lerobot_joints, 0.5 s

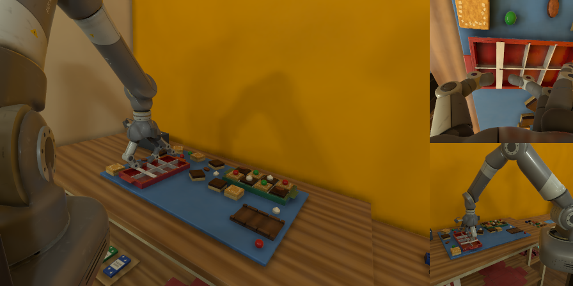R joints -17 38 -30 105 13 48 1, 608 -66 67, 5 -3 -100, 77 -64 6, 26, tips 0 -26 158, 30 122 159, 0 24 160, -30 122 159. Torso joints 711. Base. Camera -200 -232 437, 94 -10 -32, -8 -99 9
{"j1.pos": -17.5, "j2.pos": 38.0, "j3.pos": -30.1, "j4.pos": 104.8, "j5.pos": 13.1, "j6.pos": 47.7, "j7.pos": 1.4, "grip.pos": 17, "thumb_x.pos": 0.0, "thumb_y.pos": -25.7, "thumb_z.pos": 158.0, "index_x.pos": 30.3, "index_y.pos": 122.3, "index_z.pos": 159.2, "middle_x.pos": 0.0, "middle_y.pos": 23.5, "middle_z.pos": 159.9, "ring_x.pos": -30.3, "ring_y.pos": 122.1, "ring_z.pos": 159.4, "t1.pos": 710.7, "forward.pos": 0.0, "left.pos": 0.0, "turn_left.pos": 0.0}

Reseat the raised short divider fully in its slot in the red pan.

{"j1.pos": -17.8, "j2.pos": 38.6, "j3.pos": -30.0, "j4.pos": 104.9, "j5.pos": 13.3, "j6.pos": 46.9, "j7.pos": 1.9, "grip.pos": 17, "thumb_x.pos": 0.0, "thumb_y.pos": -25.5, "thumb_z.pos": 158.1, "index_x.pos": 30.3, "index_y.pos": 125.2, "index_z.pos": 156.3, "middle_x.pos": 0.0, "middle_y.pos": 24.0, "middle_z.pos": 160.1, "ring_x.pos": -30.3, "ring_y.pos": 125.0, "ring_z.pos": 156.5, "t1.pos": 710.7, "forward.pos": 0.0, "left.pos": 0.0, "turn_left.pos": 0.0}
